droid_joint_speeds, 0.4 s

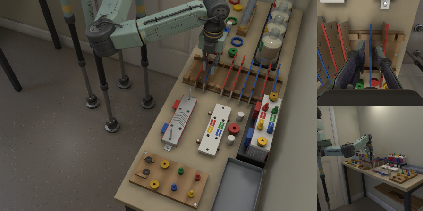R joints 55 89 -75 114 94 -102 124, 676 16 103, 4 2 -100, -90 -44 -5, 20. Torso joints 595. Base. Camera 1169 -644 889, -48 40 -78, 65 76 -1

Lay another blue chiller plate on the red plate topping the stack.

[-0.01, 0.17, -0.26, -0.04, 0.09, 0.23, -0.03, 0.83, -0.001, 0.000, 0.000, 0.000]
